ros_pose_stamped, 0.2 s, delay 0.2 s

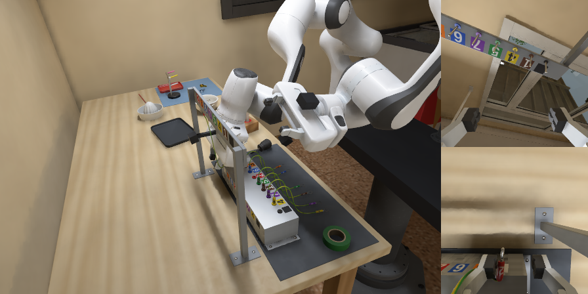R 748 21 79, 40 4 -91, 10 -99 0, 40. L 621 198 288, 97 13 20, -5 92 -38, 80. Camera 859 749 586, -15 -83 -53, -97 23 -9
right_pose: {position: {x: 0.7478, y: 0.0211, z: 0.0787}, orientation: {x: -0.977, y: -0.051, z: -0.207, w: 0.012}}
right_gripper: {position: 0.0396}
left_pose: {position: {x: 0.6213, y: 0.1977, z: 0.2885}, orientation: {x: -0.165, y: 0.612, z: -0.102, w: 0.767}}
left_gripper: {position: 0.0800}

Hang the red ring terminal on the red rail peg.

right_pose: {position: {x: 0.7472, y: 0.0211, z: 0.0874}, orientation: {x: -0.971, y: -0.046, z: -0.232, w: 0.012}}
left_pose: {position: {x: 0.6213, y: 0.1979, z: 0.2885}, orientation: {x: -0.165, y: 0.612, z: -0.102, w: 0.767}}
